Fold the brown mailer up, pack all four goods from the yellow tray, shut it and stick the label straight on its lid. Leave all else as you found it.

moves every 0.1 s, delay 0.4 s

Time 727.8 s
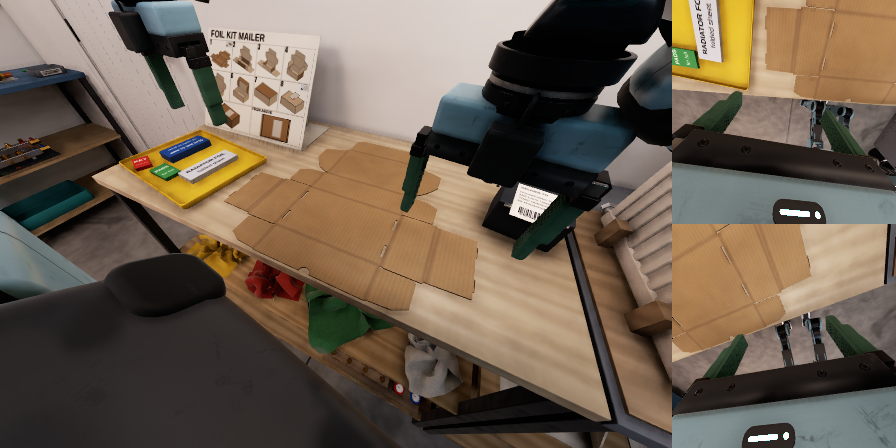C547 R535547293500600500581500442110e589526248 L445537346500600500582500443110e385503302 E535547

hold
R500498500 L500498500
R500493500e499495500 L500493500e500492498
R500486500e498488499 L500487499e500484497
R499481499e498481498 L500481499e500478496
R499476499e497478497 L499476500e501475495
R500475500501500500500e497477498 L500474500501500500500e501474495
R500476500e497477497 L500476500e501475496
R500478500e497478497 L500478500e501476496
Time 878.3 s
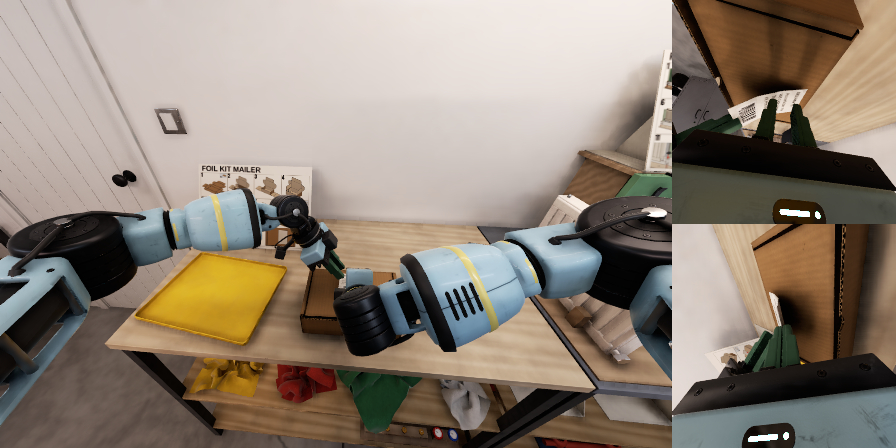C535 R513608335504565576496576435000e582542295 L507612351553585497507499600020e417553306 E505535

L500508500
hold
hold
R500501499499500500520
hold
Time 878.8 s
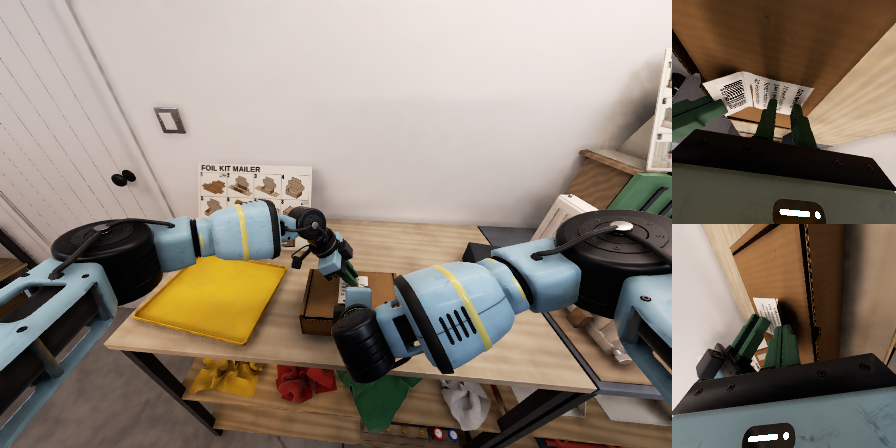C535 R513614332504564577496577436000e580546295 L514619350553585497507499600020e424557307 E505535

hold
hold
hold
hold
R499500496
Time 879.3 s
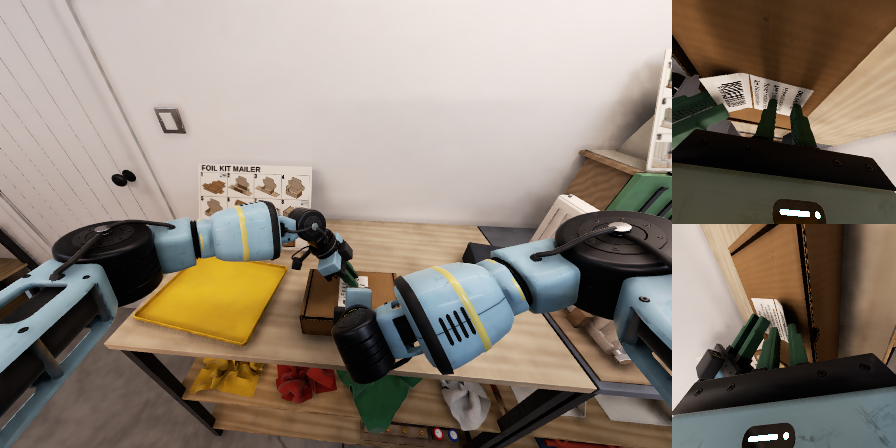C535 R513615332504565576496576436019e581547295 L514619350553584497507499600020e424557307 E505535

R499500487
R505496480500500500506
R515490479499501500500
R529485484495502500512
R542482493490502501500e548476482
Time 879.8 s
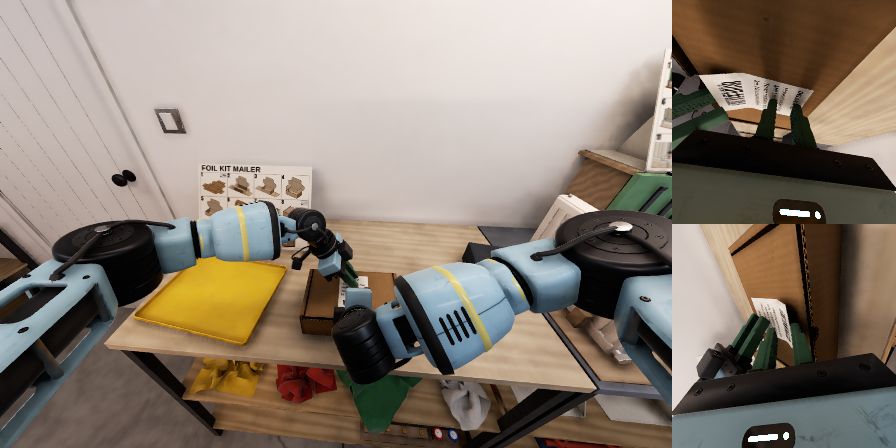C535 R512615331504565576496576435020e580547295 L514619350553584497507499600020e424557307 E505535

R551480501486501501506
R555480506483500501500
R556482509482500501506
R556480510482500502500
R551482509484500502504e537487464
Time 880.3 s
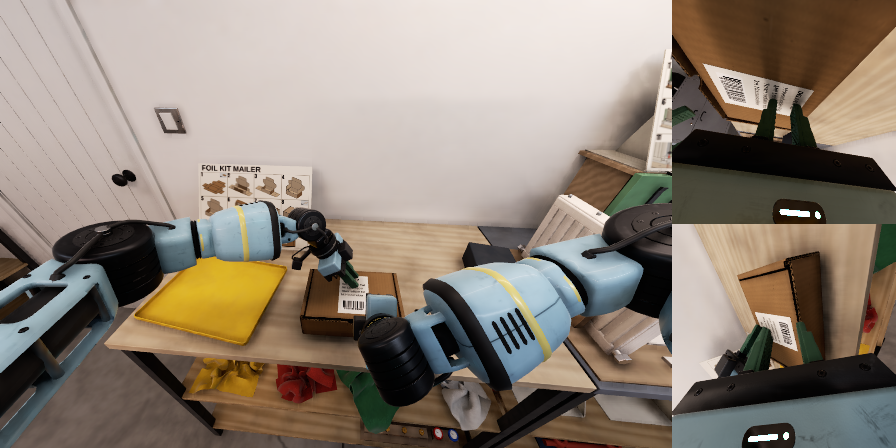C535 R524609322505570571495571430034e593541292 L514619350554584497507499600020e424557307 E505535

R541485508487500501500
R527490505491500500500
R512495503496500500500
hold
hold
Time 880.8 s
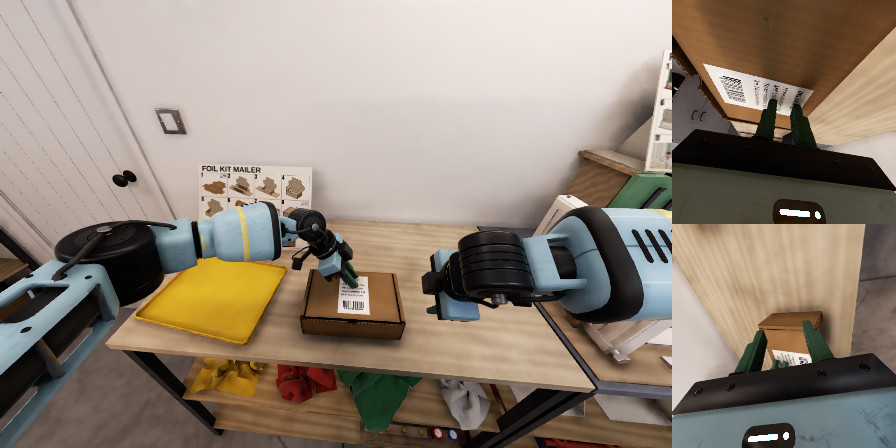C535 R554599326503589545493545411050e621531271 L514619350553584497507499600020e424557307 E505535

hold
hold
R500501501
hold
hold
hold
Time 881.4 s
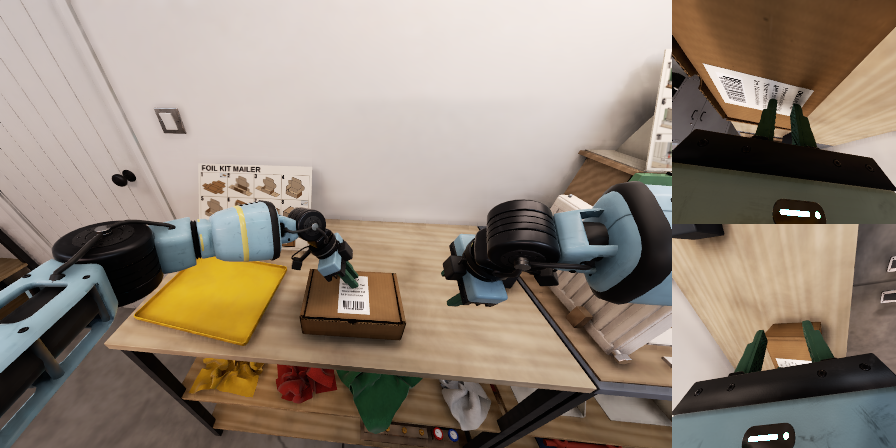C535 R561596327503593537492537408050e625530267 L514619350553584497507499600020e424557307 E505535

L500496500
L502490499499500500510e502490501
L513488497e509490502
L521494494
L516503496
L506508500
L500511500
L499510500
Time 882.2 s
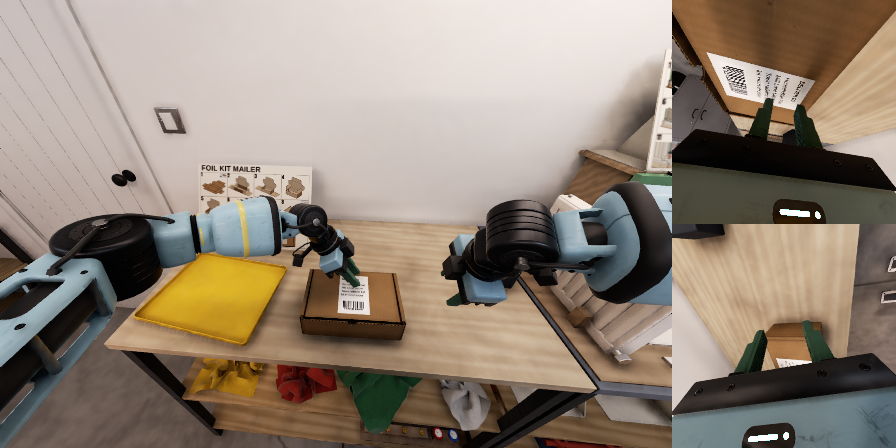C535 R561596328503593537492537408050e625530267 L517616350554584497507499600030e425554307 E505535

L500506500
L500503500
L500496500500500501500
L500490497
L499489487
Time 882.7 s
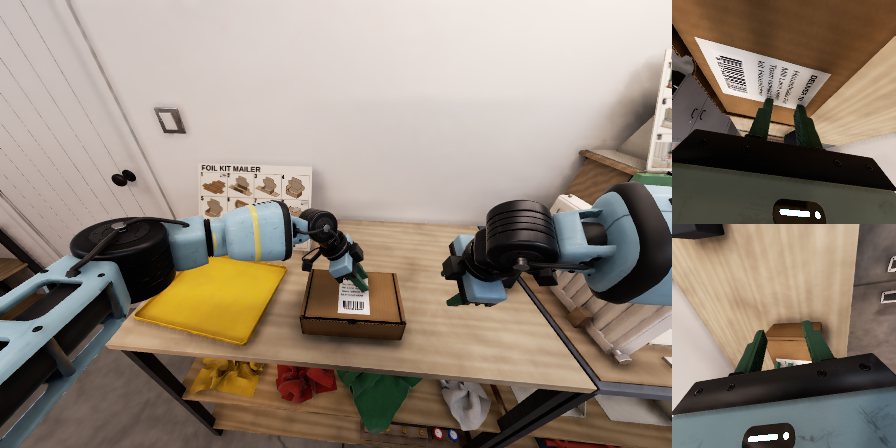C535 R561596327503593537492537408050e625530267 L521619349554584497507499600030e429556308 E505535

L498495475
L497498469
L497500471
L499504483
L500509494
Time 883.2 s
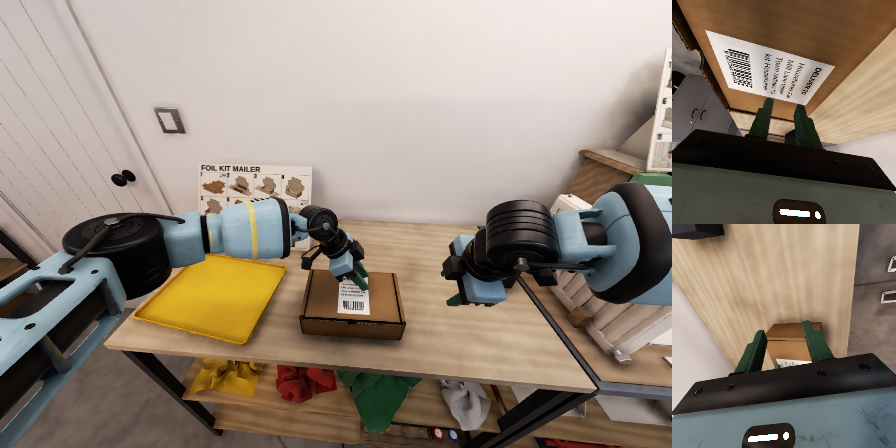C535 R561596327503593537492537408050e625530267 L521616346553585497507499600030e427554308 E505535

L500511499
L500511501
hold
L500502500
L500495500
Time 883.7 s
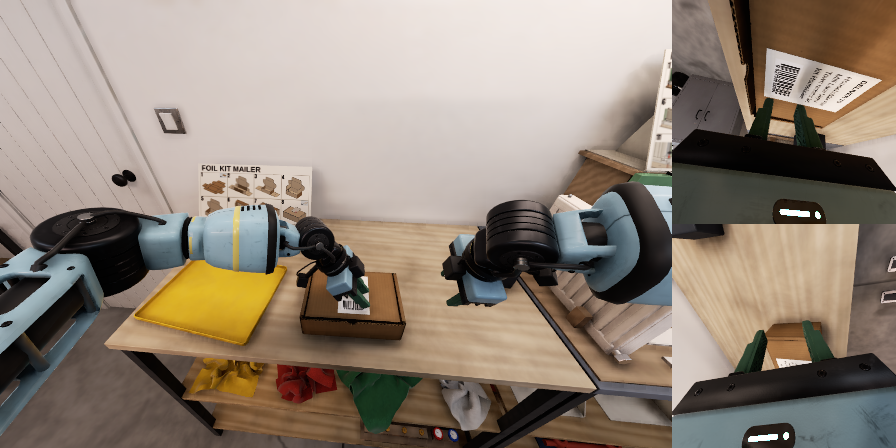C535 R561596327503593537492537408050e625530267 L520617335553585497507499600030e421552307 E505535

L497488500
L479488501
L464495502e469494492
L472503502
L490508501
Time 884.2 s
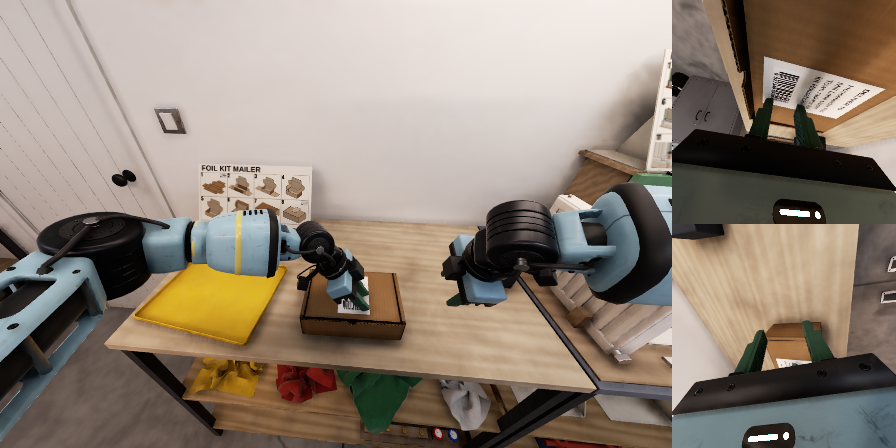C535 R561596327503593537492537408050e625530267 L520619335553585497507499600030e421553307 E505535

L500511500
L501510501
L500506500
L500502500
L500495500
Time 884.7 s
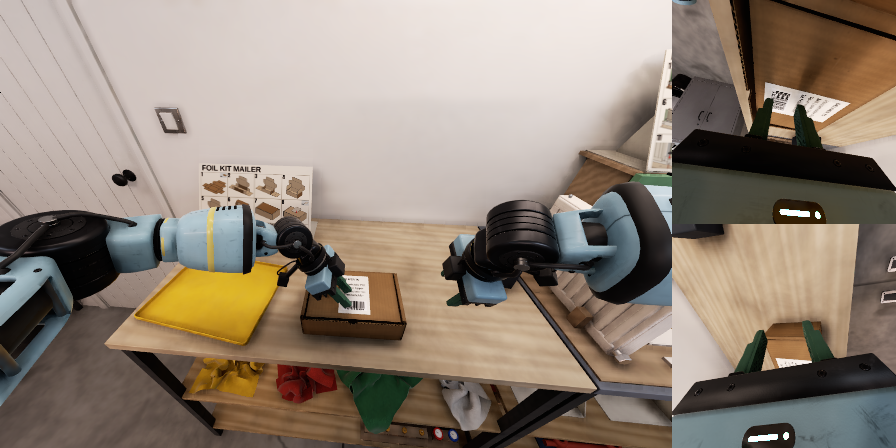C535 R561596327503593537492537408050e625530267 L509617336553585497507499600030e413552305 E505535

L500489502
L501488513
R500500500 L502494524
L502499530
L502500529
